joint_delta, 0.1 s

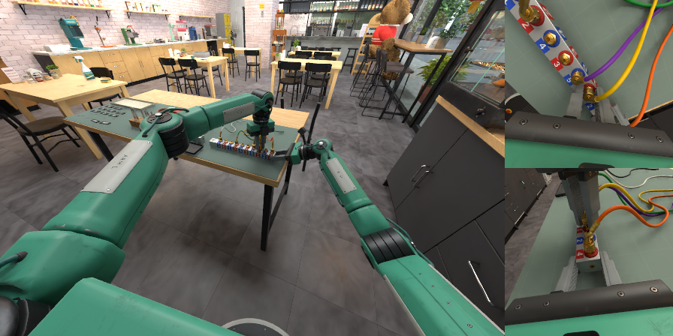R joints 57 4 -36 57 -91 65 -60, 767 90 20, 12 92 -38, 99 -13 0, 35. L joints 94 17 -93 50 -86 91 73, 782 161 49, 0 0 -100, 64 -77 0, 18. Torso joints 470. Camera 139 23 468, 74 20 -64, 26 -97 0

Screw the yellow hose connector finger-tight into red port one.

R500500500499500501500490 L500500500501500501507500
